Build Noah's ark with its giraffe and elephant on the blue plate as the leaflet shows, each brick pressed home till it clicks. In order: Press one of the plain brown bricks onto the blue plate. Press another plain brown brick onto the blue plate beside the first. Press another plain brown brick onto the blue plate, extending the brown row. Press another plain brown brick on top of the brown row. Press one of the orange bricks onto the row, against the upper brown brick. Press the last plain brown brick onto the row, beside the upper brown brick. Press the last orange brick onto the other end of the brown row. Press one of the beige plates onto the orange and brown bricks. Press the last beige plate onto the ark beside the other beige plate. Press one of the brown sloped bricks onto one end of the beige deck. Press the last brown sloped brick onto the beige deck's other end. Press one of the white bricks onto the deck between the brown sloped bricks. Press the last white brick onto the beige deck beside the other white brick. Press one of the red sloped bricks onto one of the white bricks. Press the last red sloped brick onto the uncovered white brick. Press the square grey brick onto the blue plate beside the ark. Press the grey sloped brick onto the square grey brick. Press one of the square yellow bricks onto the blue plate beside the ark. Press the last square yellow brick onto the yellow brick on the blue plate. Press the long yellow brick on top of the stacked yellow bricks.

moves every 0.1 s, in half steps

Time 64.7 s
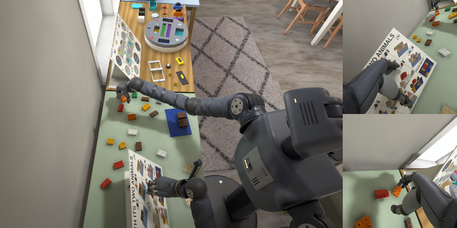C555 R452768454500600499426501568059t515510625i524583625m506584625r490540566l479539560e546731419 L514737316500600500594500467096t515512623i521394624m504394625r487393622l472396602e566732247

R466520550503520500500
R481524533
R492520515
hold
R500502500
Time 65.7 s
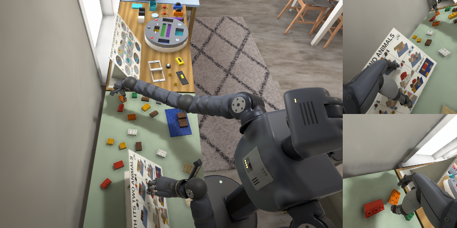C555 R446775464500600500436500577059t515510625i524583625m506584625r490540566l479539560e537725418 L514737316500600500594500467096t515512623i521394624m504394625r487393622l472396602e566732247

R501534502500502500500
R500528500
R500520500i500498501m500499501
R502512499t500504500i500494501m500495501
R502508499m500495500
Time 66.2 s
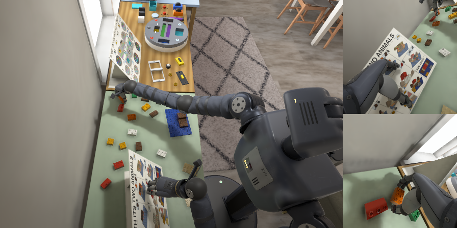C555 R446782464500600500437500577054t515511625i524580626m506581626r490540566l479539560e537725417 L514737316500600500594500467096t515512623i521394624m504394625r487393622l472396602e566732247

Ri500495500m500495500
Rt500504500i500494500m500494500
Rt500504500i500494500m500495500
Rt500504500i500494500m500495500
Rt500500499i500499500m500494500
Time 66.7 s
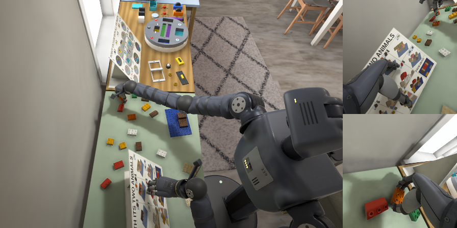C555 R446782464500600500437501577045t515514625i524574626m506575626r490540566l479539560e537725417 L514737316500600500594500467096t515512623i521394624m504394625r487393622l472396602e566732247

Rt501503499i500497499m500499499
Rt501511498i499494498m500497498r500500498l500500498
Rt501519498i499491498m500495498r500500497l501500497
Rt501521497i499490498m500492498
R511484498i499489498r500500497l501501497
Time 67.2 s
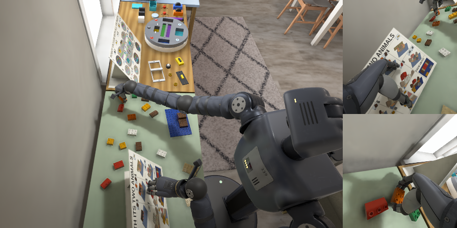C555 R446782464500600500437500577043t515516624i524573625m506574625r490540563l479539557e537725417 L514737316500600500594500467096t515512623i521394624m504394625r487393622l472396602e566732247

R526466493500498500500i499488498m500491498r500500497
R548458488500482500500l500500498
R568462484500464500500r500500497l500500498
R579470482500450500500
R579476482500444500500r500501497l500501498
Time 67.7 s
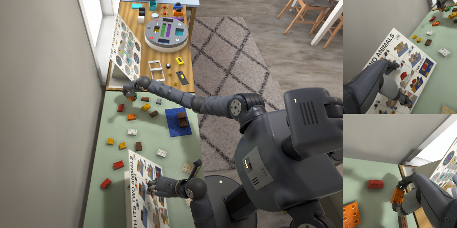C555 R459773461500600500421500561042t515515624i524572626m507573625r491540559l479540554e556734424 L514737316500600500594500467096t515512623i521394624m504394625r487393622l472396602e566732247

R577480482499442498500
R577482482499442498500
R578484480500442500500t502520497r499501499l500501498
R578486480500442500500
R581486481497444500500
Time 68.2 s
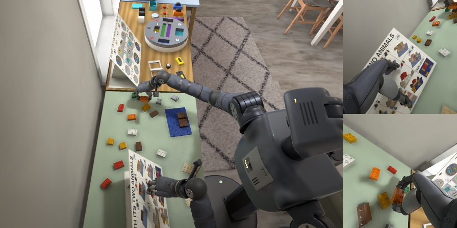C555 R482768455500600501400500507042t515515624i524572626m507573625r490541557l478541551e580734435 L514737316500600500594500467096t515512623i521394624m504394625r487393622l472396602e566732247

R584486481497446500500r500501499
R591488480500460500500
R601490476500480500500
R607490474
R608490473
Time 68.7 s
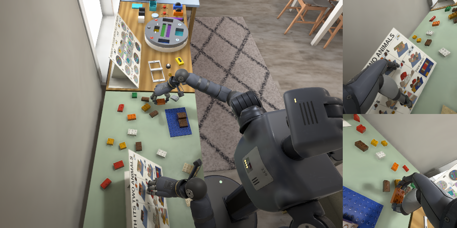C555 R505765450499600501401499484042t515515624i524572626m507573625r490542556l478541551e603732435 L514737316500600500594500467096t515512623i521394624m504394625r487393622l472396602e566732247

R607494474
R605500475
R594506477
R578510480e566496451
R555516487
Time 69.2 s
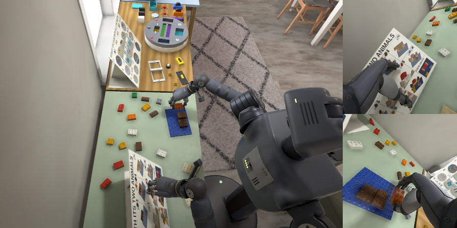C555 R533766443499600501401500484042t515515624i524572626m507573625r490542556l478541551e627731422 L514737316500600500594500467096t515512623i521394624m504394625r487393622l472396602e566732247

R533522490
R516518497
hold
R500502500
Rt503520496r500501499l500501500
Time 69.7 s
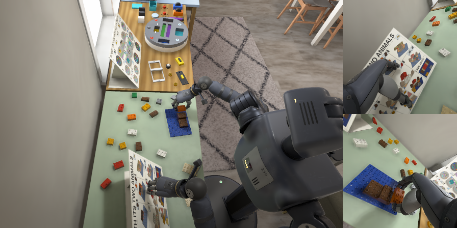C555 R536769442500600501401500484042t515515624i524572626m507573625r490542556l478541551e631731418 L514737316500600500594500467096t515512623i521394624m504394625r487393622l472396602e566732247

hold
R500504500499500498500
R499512498
R499516498499502498500
R499518498
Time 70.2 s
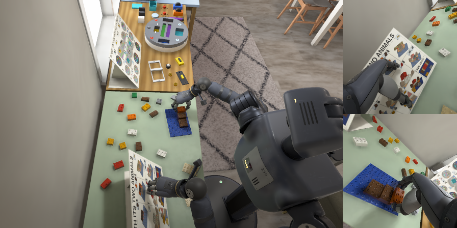C555 R536771442501600500401501485042t516515624i524572626m507573625r490543556l478542551e631732418 L514737316500600500594500467096t515512623i521394624m504394625r487393622l472396602e566732247

R500516500
R502514499
R500508497
hold
R500500500
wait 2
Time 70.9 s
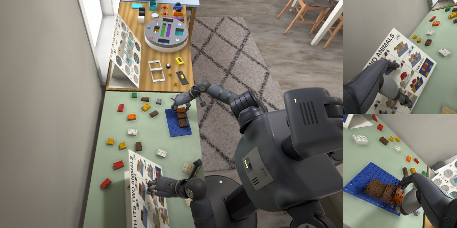C555 R535774441501600500401501485042t516515624i524572626m507573625r490543556l478542551e630732417 L514737316500600500594500467096t515512623i521394624m504394625r487393622l472396602e566732247

R500502500498498501500
R500504500498496501500
R500504500
R502504499
R502504499
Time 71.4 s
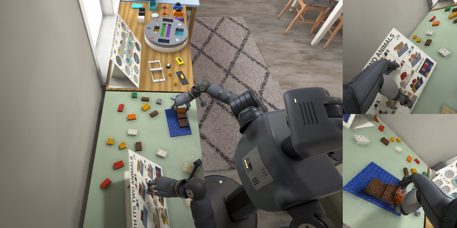C555 R536775441500600499401500483042t516515624i524572626m507573625r490543556l478542551e630732417 L514737316500600500594500467096t515512623i521394624m504394625r487393622l472396602e566732247

R500506500
R500504500
hold
hold
R500508500t501524495i498487497m499490497
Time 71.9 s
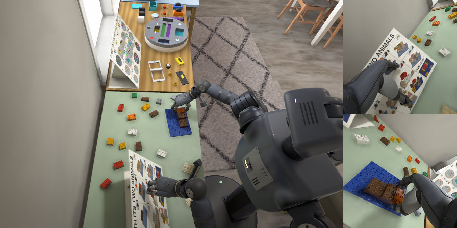C555 R536775441500600499401500483042t516515624i524572626m507573625r490543556l478542551e630732417 L514737316500600500594500467096t515512623i521394624m504394625r487393622l472396602e566732247

R500514500t502535491i497481495m499485495r500500501
R502518499t503537490m499484495
R502518499t504538489i498480494m499483494
R500520500t504538489r499500499
R500522500
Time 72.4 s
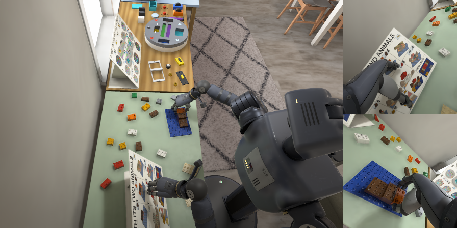C555 R535776441500600499401500483041t515515624i524571625m506572624r490543556l478542551e630733416 L515737316500600500594500467096t515512623i521394624m504394625r487393622l472396602e566732246

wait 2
R501514502
R501508502t502530493i498485496m500488496
R501506502t501510499i499495499m500496499
R501502502t500499500i500501500m500501500
R503500503t500498500i500502500m500502500
